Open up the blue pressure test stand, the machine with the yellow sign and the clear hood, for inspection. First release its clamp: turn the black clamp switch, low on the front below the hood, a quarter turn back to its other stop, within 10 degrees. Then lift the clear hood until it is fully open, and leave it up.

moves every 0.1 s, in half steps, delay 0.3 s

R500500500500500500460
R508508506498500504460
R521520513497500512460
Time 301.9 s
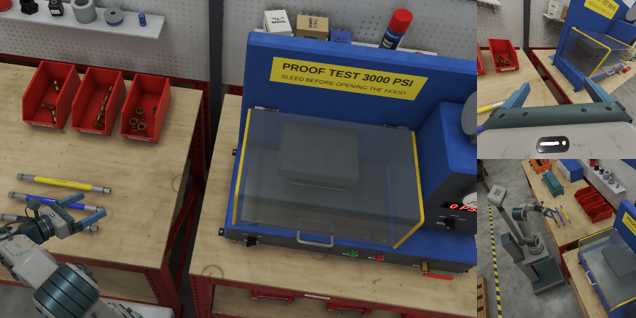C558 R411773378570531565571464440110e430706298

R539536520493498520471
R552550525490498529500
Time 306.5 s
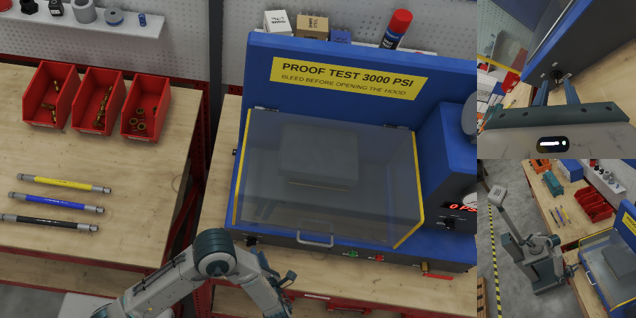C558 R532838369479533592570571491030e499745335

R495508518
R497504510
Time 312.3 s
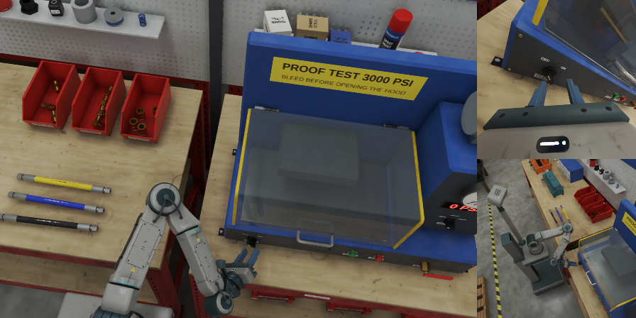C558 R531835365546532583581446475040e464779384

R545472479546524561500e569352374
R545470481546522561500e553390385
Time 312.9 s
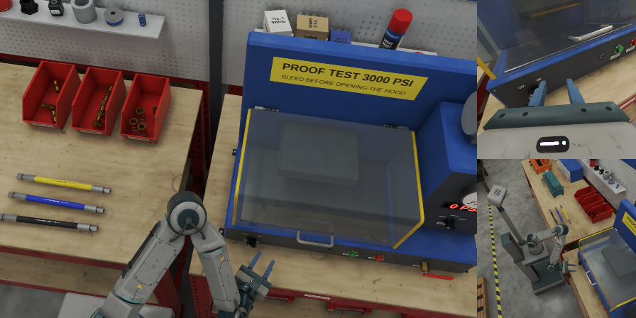C558 R542827358548525584583518447040e480748360

R550476495551514559500
R552474499553512559500
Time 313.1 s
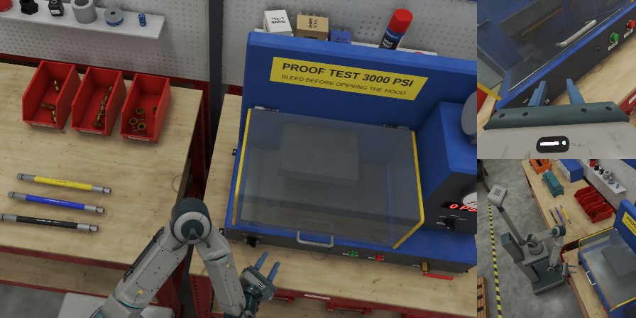C558 R546824357549521585573544447040e484744353

R554474505553508559500
R557476513553506559500
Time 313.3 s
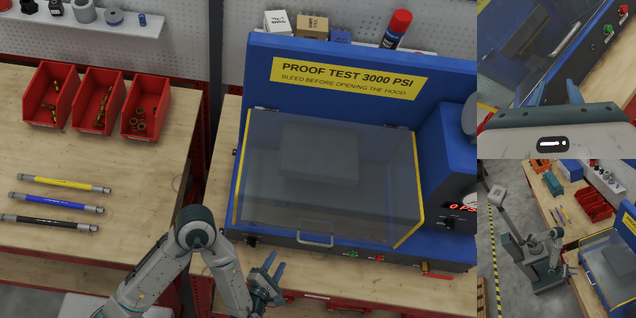C558 R552821356550516585558567454040e487742347

R560480529547506551500
R561484543536504542500
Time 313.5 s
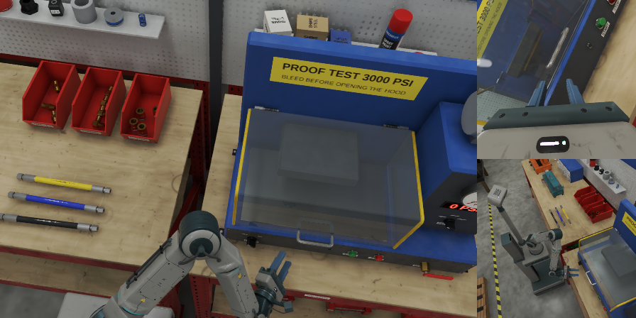C558 R557819356550510586540585466040e490741342

R551490549519502525500
R539494548
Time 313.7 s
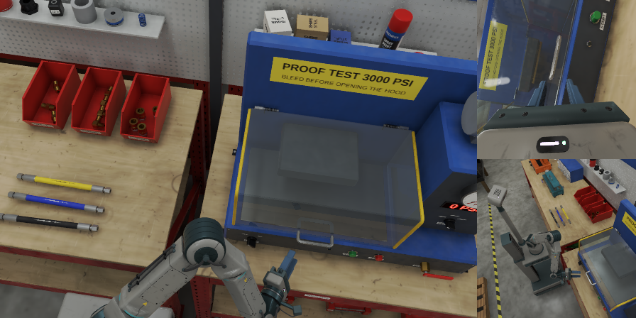C558 R563816357551504586520597483040e493741338

R524498537
R516500527500500500500
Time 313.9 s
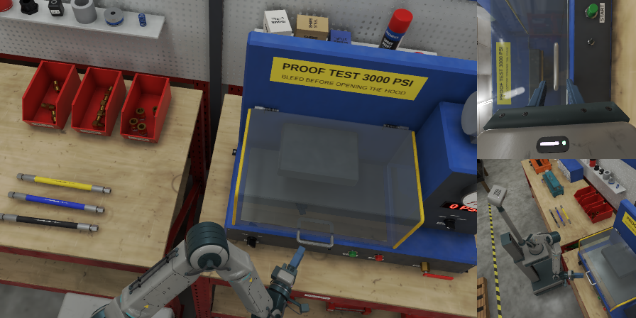C558 R571814363552500586502600499040e495742336

R509502514
hold
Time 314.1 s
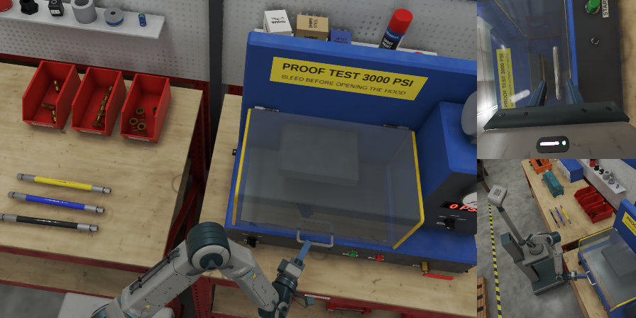C558 R574814367552500586500600500040e495743338

hold
hold
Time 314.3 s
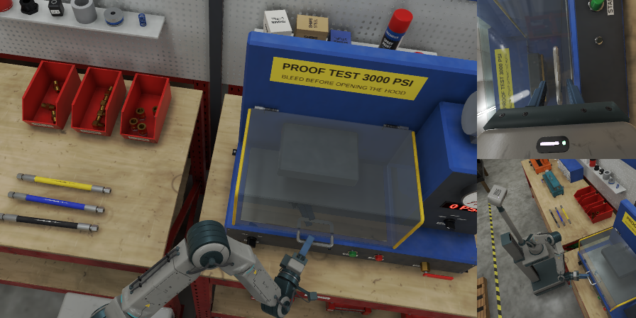C558 R575814369552500586500600500040e495743338

hold
hold
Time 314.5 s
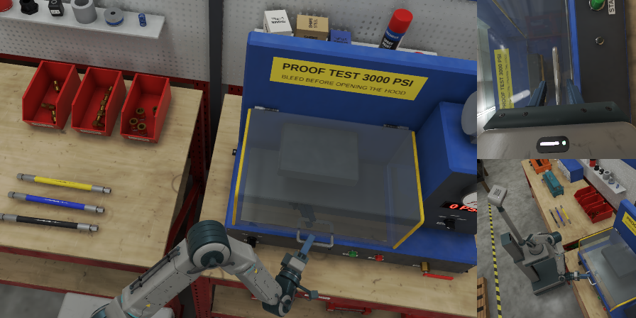C558 R576814370552500586500600500040e495743338

R498500502
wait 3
R500500500500500500460
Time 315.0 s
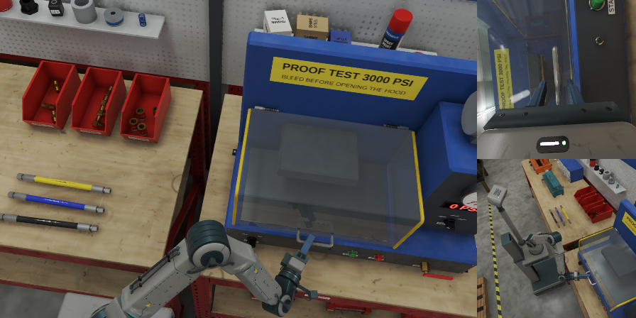C558 R576814370552500586500600500040e495743338

hold
hold
hold
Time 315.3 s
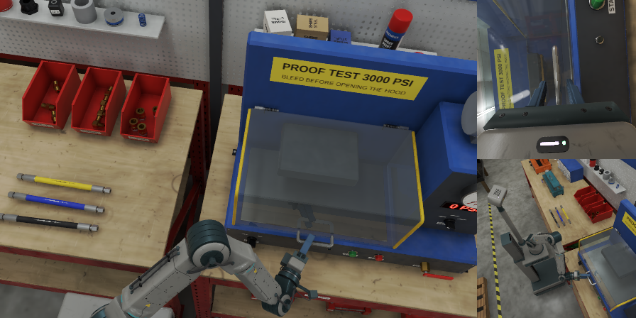C558 R576814370552500586500600500040e495743338

R498494498
R497480490
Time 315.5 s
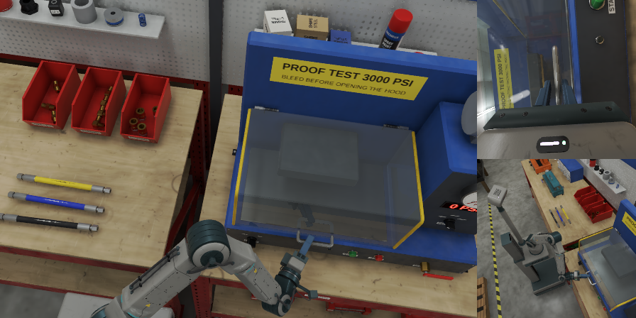C558 R576814370552500585500600500011e495743338

R497460480
R494432470
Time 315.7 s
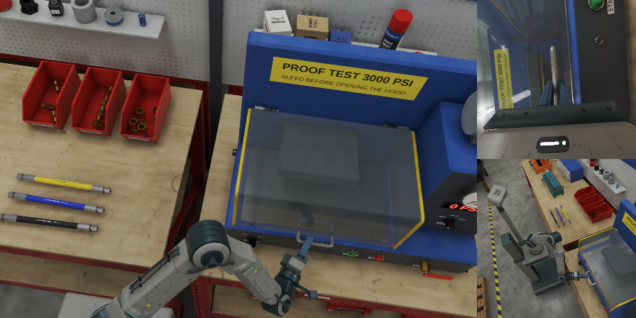C558 R576814370552500585500600500012e495743338

R494412464
R494396466
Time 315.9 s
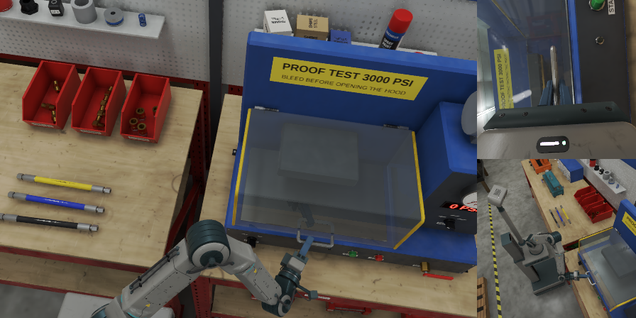C558 R575813369552501586500600499012e494742338

R494388470
R497384476
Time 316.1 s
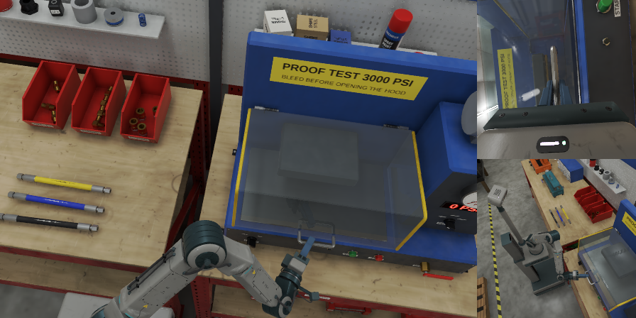C558 R575807367552501586500600499012e492738335

R497382482
R497380488
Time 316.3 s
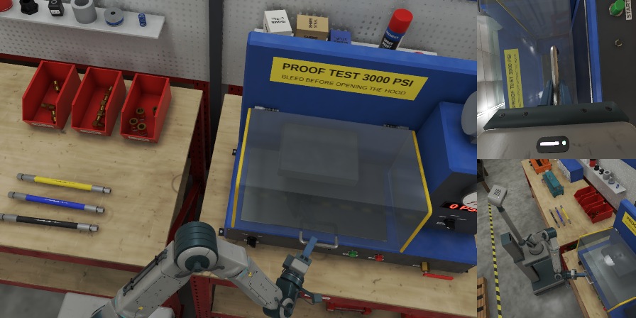C558 R575797363552501586500600499012e487731332

R498380496
R498382502
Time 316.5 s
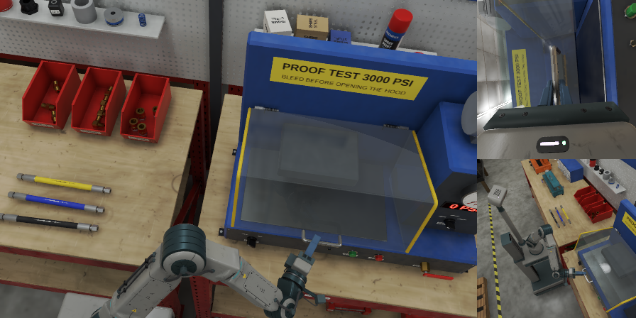C558 R574785360552501586499600499011e480725327

R501382510
R501382516
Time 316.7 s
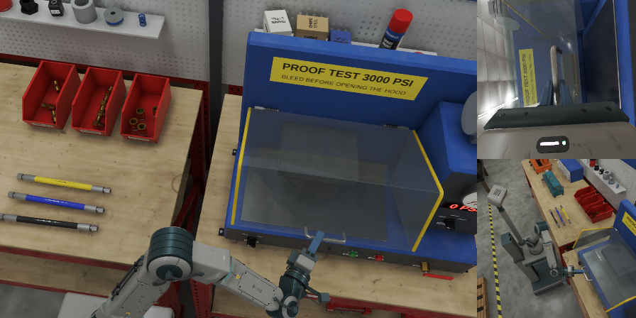C558 R574770359552501585499600499012e471718321

R501384522
R502388528
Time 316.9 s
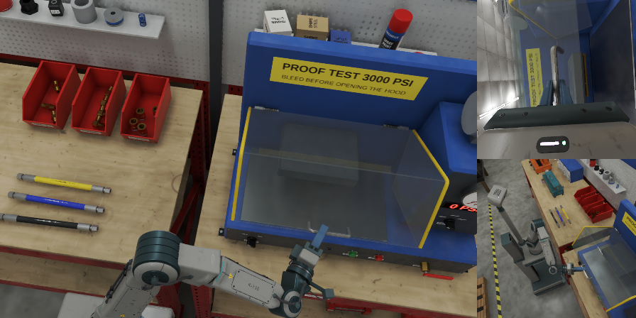C558 R574758359552501585500600499012e465714318

R502388534504500500500
R502390542
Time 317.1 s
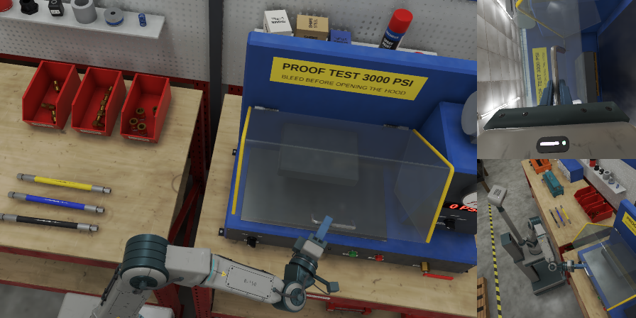C558 R574749360552501585499600499012e463713317

R503392548506500498500
R505394554506500498500
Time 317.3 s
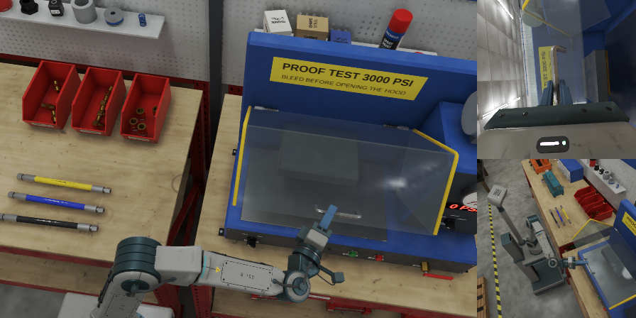C558 R575737363552501585500600499012e459712315

R505398558
R506402564506498500500
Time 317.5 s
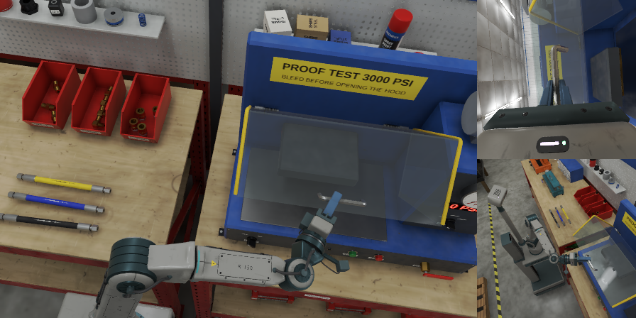C558 R576723368552500585500600500012e457711315

R506406570508498500500e522516537
R506410574
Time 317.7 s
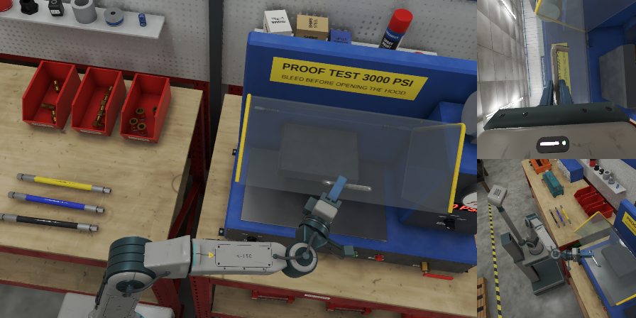C558 R576712374553499585500600502012e458711316

R506414578506500498500
R505422580506500498500
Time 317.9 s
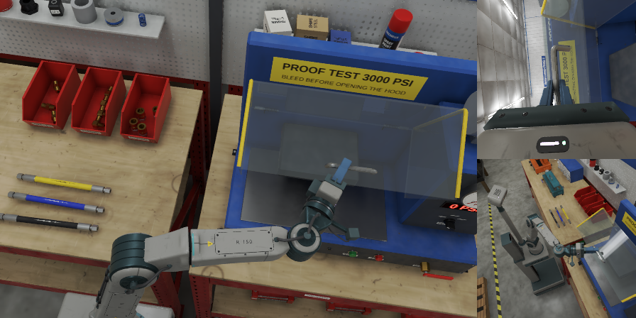C558 R577702381552498585500600503012e460713320

R504430578
R504444568504498500500
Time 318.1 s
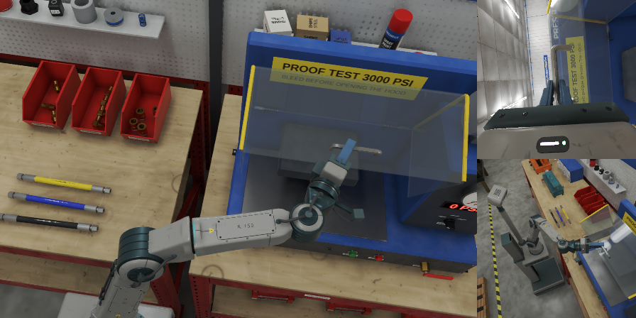C558 R578693389552497585500600504012e464716324

R501454556
R498468540
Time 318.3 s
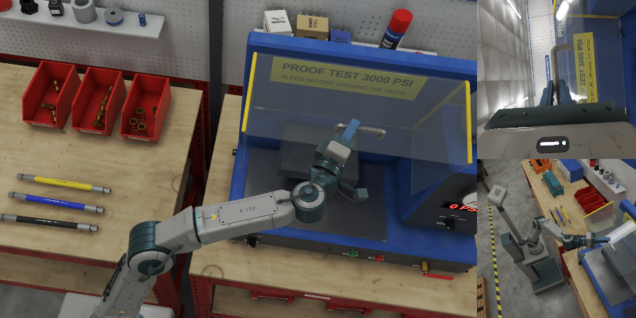C558 R580686397553496585500600505012e469719329

R498476528
R495486514
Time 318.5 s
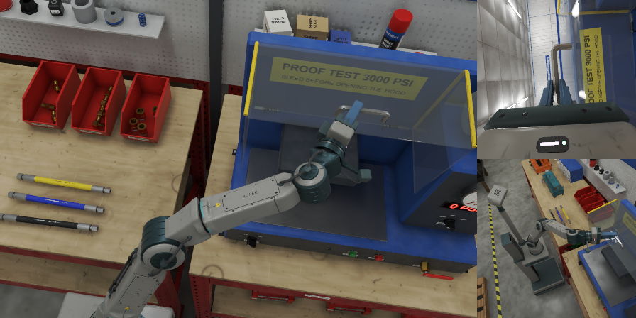C558 R581681404553495585500600505012e475724332

hold
hold
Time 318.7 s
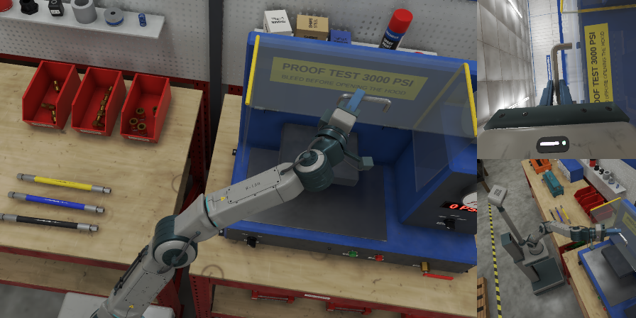C558 R581678408553495585500600506012e479727334

R494496496502498500513
hold
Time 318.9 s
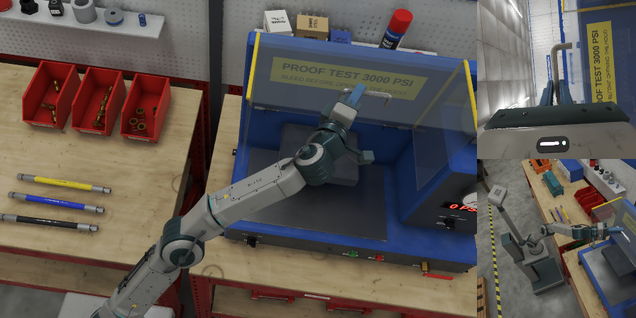C558 R581677410553495585500600506012e481728334

R496500498
R502506502
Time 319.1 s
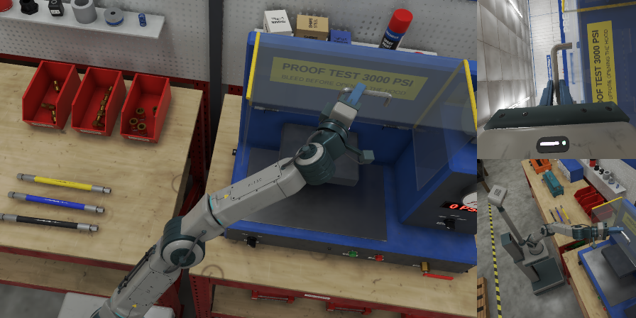C558 R581677410553495585500600506012e481728334

R502504500500500500500
R489494481
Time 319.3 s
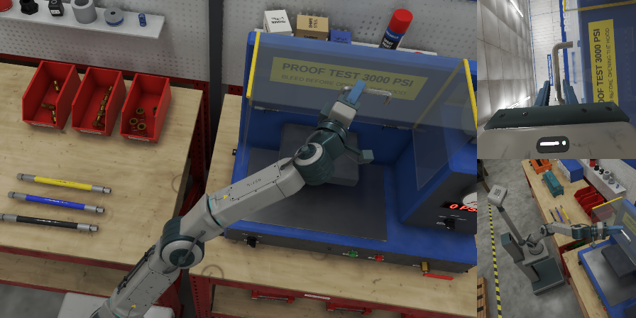C558 R580676409552494585501600507025e480728333

R476488461
R460490438
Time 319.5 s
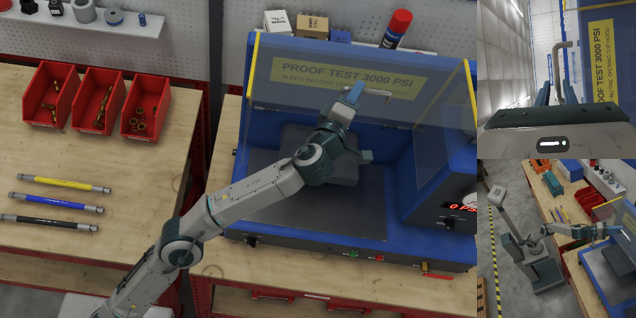C558 R580677410552494585500600507025e480728334

R449496419
R443502407
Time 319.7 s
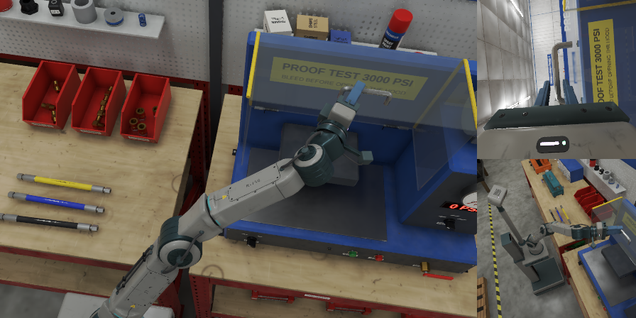C558 R580676408552494585501600507025e478726333

R443502407
R451502419
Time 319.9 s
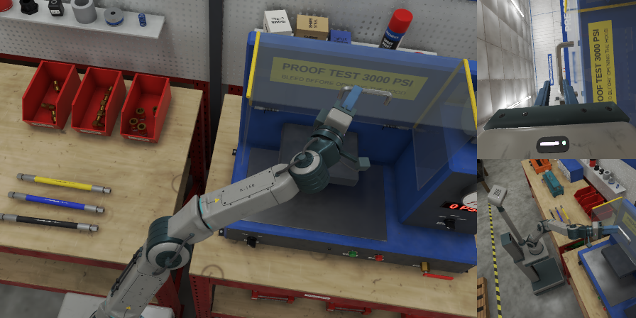C558 R576675403552493585501600507025e471721330

R460502434498500500540
R473502455498500500540
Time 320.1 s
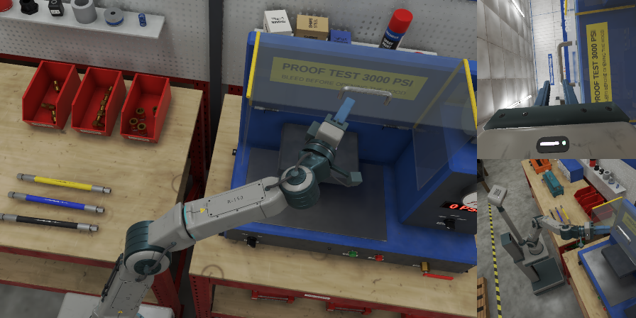C558 R569675390552493585501600508025e457712320

R484500473500500502540
R493502488500500502540
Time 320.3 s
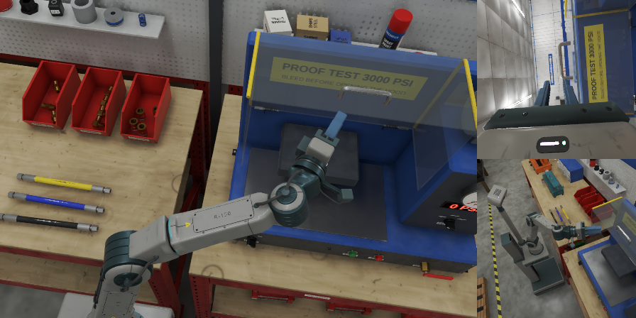C558 R564675382552493585501600507026e451709314

R498500496500500500530
hold
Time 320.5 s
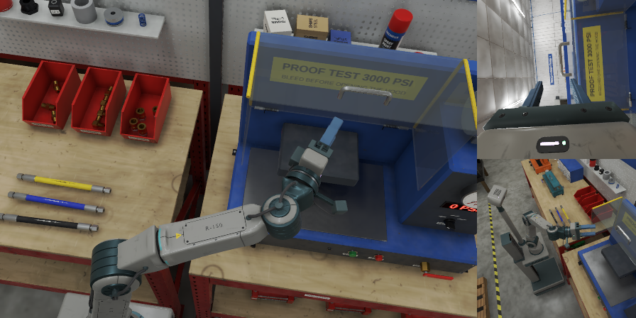C558 R562675379552493585501600507065e449709312

hold
hold
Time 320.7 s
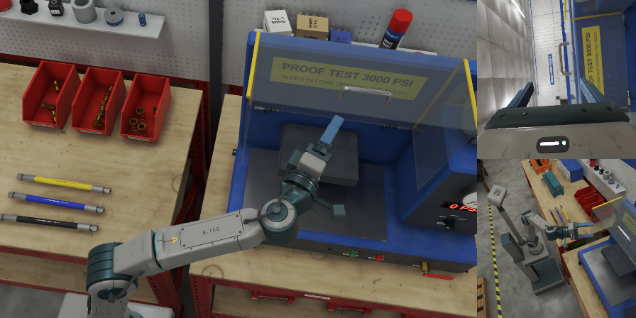C558 R561675377552493585501600507105e448708311

hold
R500500500
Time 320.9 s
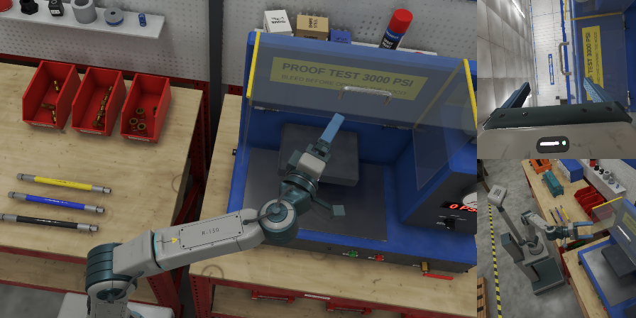C558 R561675377552493585501600507110e448708311

hold
hold
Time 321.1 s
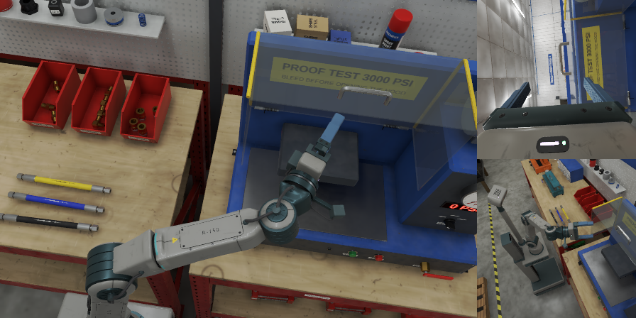C558 R561675377552493585501600507110e448708311

hold
hold
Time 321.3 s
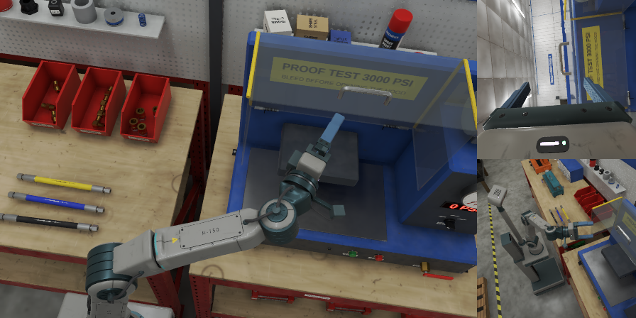C558 R561675377552493585501600507110e448708311

hold
hold
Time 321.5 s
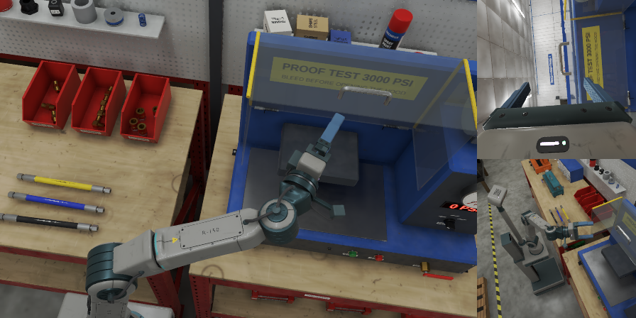C558 R561675377552493585501600507110e448708311

done
